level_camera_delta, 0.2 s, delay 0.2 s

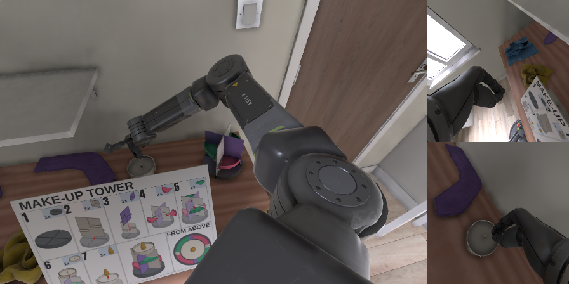R -290 588 502, 1 100 0, -66 1 75, 0, tips 14 42 124, 23 51 125, 6 51 126, -10 41 61, -21 40 55. L -376 291 115, 0 100 0, 93 0 36, 0, tips 14 -40 123, 24 -47 125, 7 -50 125, -10 -41 61, -21 -40 55. Base. Head -52 45. Camera 675, 0 71 70, 100 -1 0

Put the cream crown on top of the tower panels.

R491540496501507500500t500503499i500499499m500498499r500499500l501500500 L500501500500500500501t502496499i501498500m500501500r500500500l500500500 B500500500
